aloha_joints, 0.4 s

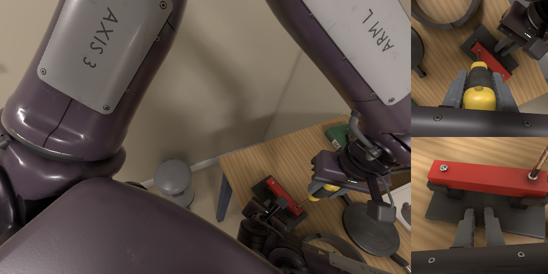R joints 57 24 -116 114 9 -92 -71, 385 -12 884, 73 -7 -68, -10 -100 0, 13. L joints 139 -10 -128 101 -35 38 -136, 401 -74 1082, 1 0 -100, -35 94 0, 32. Torso joints 806. Base. Camera 111 43 1508, 48 35 -80, 60 -80 0
[2.423, -0.169, -2.230, 1.770, -0.616, 0.672, -2.366, 0.29, 0.997, 0.413, -2.032, 1.991, 0.162, -1.609, -1.242, 0.12, 0.806, 0.000, 0.000, 0.000]

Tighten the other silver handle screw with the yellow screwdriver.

[2.408, -0.148, -2.200, 1.767, -0.669, 0.666, -2.217, 0.00, 0.982, 0.421, -2.024, 1.980, 0.160, -1.590, -1.251, 0.12, 0.805, 0.000, 0.000, 0.000]
